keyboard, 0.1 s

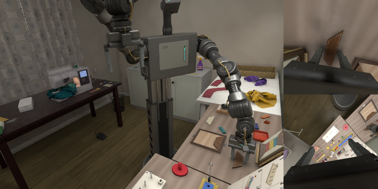R -67 132 605, 0 100 0, 93 0 36, 110. L 444 665 652, 0 100 0, -81 0 59, 49. Base. Camera 680, -3 38 92, 100 8 0

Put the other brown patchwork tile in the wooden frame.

L> x14
